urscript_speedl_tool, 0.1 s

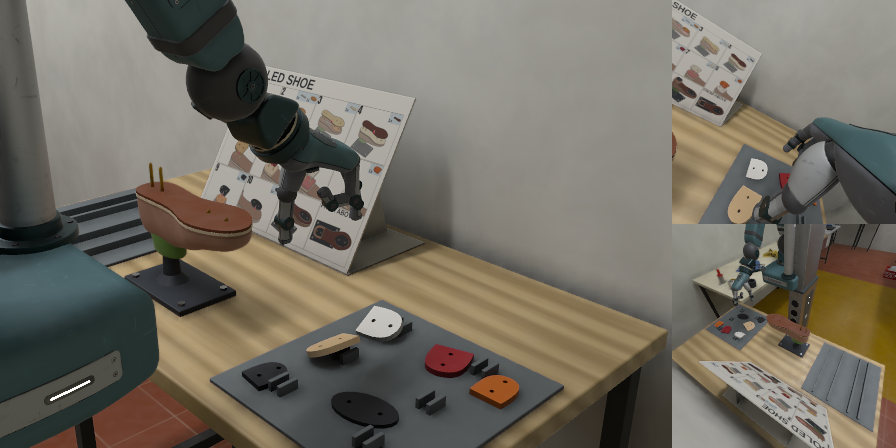R -15 333 837, -1 98 22, 85 -10 51, 55, tips 15 -2 124, 15 92 126, 6 44 74. Base. Camera 1306, 0 37 93, 100 0 0

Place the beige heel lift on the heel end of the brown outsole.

speedl(in_tool([-0.047, -0.012, 0.242, -0.07, 0.18, 0.17]), a=5)
rq_move(123)
set_thumb([0.001, -0.027, 0.012])
set_index([0.000, 0.035, 0.005])
set_middle([0.000, 0.000, 0.000])
set_base([0.000, 0.000, 0.00])
